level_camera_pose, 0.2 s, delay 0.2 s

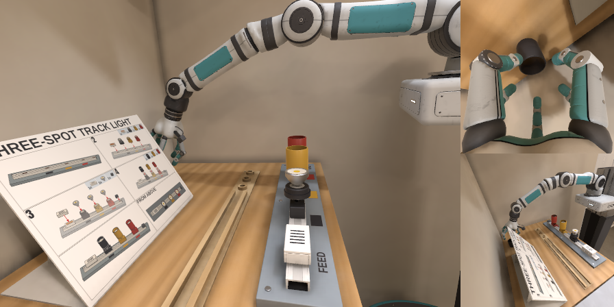R -263 215 881, -40 91 14, -86 -42 29, 86, tips 0 -51 147, 49 -16 146, 30 41 146, -30 41 147, -49 -16 147. Base. Camera 318, -2 25 97, 100 8 0
R434554470460591514414458529086t500500500i500500500m500500500r500500500l500500500 B500500500

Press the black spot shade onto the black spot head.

R434557470460591514414458529083t500503500i497501500m498497499r502496499l504501500
